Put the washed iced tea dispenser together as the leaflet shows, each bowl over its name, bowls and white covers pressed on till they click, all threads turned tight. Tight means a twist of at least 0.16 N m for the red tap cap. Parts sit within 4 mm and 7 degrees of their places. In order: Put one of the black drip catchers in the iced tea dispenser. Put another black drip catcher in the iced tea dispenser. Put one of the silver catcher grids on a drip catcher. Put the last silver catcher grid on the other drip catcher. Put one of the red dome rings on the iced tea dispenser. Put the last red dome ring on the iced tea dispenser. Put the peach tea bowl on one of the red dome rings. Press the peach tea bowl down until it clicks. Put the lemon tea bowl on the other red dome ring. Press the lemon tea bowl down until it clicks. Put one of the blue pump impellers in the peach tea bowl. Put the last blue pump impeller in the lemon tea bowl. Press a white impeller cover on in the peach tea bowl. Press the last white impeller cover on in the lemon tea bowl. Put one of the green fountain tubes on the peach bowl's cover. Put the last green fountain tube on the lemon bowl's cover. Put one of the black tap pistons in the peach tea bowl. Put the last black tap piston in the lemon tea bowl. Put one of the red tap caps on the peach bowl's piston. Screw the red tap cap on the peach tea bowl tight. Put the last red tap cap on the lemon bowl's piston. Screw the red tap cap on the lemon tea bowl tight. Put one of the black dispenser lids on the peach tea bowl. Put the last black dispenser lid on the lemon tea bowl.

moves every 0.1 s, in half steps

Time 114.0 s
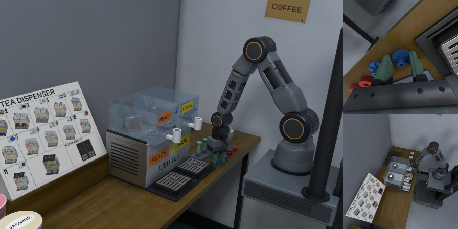C519 R564677615500600500411500454035e588549593

hold
R500500500500500500464
hold
hold
hold
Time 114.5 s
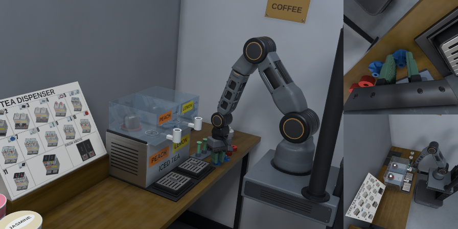C519 R564677615500600500411500454018e588549593

hold
hold
hold
hold
R500482500
